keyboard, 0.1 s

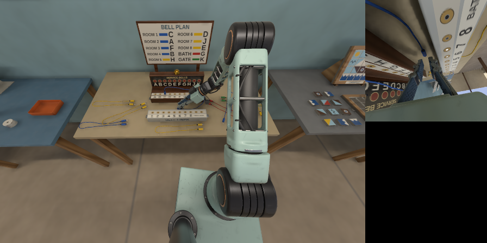R -14 636 553, -68 73 7, -10 -1 -99, 19. Base. Camera 687, 0 84 55, 100 0 0

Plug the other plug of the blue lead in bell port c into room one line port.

> d1 f7
